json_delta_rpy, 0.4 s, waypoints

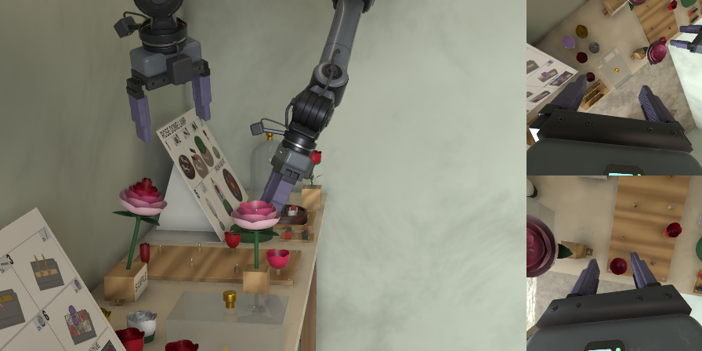R 248 -263 156, 39 13 -91, 31 -95 0, 56. L 351 106 382, 0 -32 -95, -72 -66 23, 94. Base. Camera 65 1270 565, 12 -97 -22, -99 -13 0

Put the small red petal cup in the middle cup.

{"right": {"position": {"x": -11.1, "y": -4.9, "z": -89.8}, "rotation": {"roll": 0.0, "pitch": 0.1, "yaw": 0.0}}, "left": {"position": {"x": 0.0, "y": 0.5, "z": -0.2}}, "base": {"forward": -0.1, "left": 0.0, "turn_left": 0.0}}
